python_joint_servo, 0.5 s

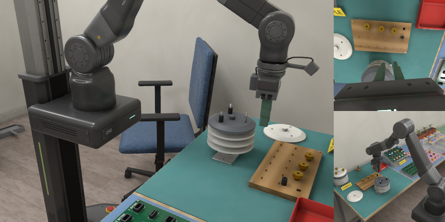R joints -7 46 75 0 59 2, 621 1 152, 0 0 -100, 9 -100 0, 22. Torso joints 509. Base. Camera 745 -754 480, -44 81 -39, 88 47 0
arm.servo_j([-0.117, 0.795, 1.313, 0.003, 1.033, 0.028])
arm.gripper.move(0.022)
torso.move(0.509)
base.move(0.000, 0.000, 0.000)

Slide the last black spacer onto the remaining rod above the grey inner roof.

arm.servo_j([-0.020, 1.031, 1.071, 0.003, 1.040, -0.171])
